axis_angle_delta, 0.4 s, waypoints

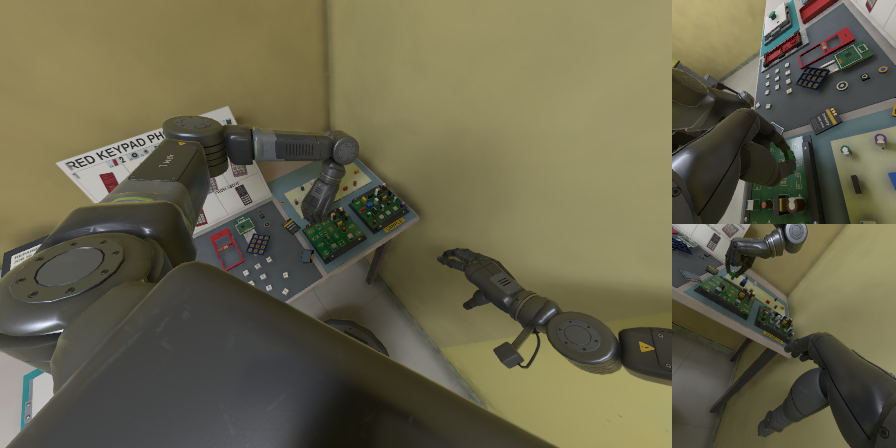R 330 -148 905, 19 23 -95, 63 72 30, 96, tips 15 -12 123, 21 106 124, 4 106 125, -13 107 122, -28 104 102. L 371 251 865, 1 0 -100, 98 -20 1, 3, tips 15 -35 125, 16 -60 125, 7 -45 63, -11 -43 56, -22 -42 51. Base. Head 26 57. Camera 59 30 1424, 48 24 -85, 44 -90 0

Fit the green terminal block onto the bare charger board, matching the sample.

right position: 0.0 0.0 0.0; rotation: -0.57 -0.81 0.13 0.1
left position: -2.9 0.8 -2.0; rotation: 0.01 0.03 -1.00 18.5; gripper: 0.0; thumb: 0.1 -1.2 -0.4; index: 0.1 1.2 -0.3; middle: 0.0 0.0 0.0; ring: 0.0 0.0 0.0; little: 0.1 0.1 0.0
base: 0.0 0.0 0.0
head: -0.2 -0.1
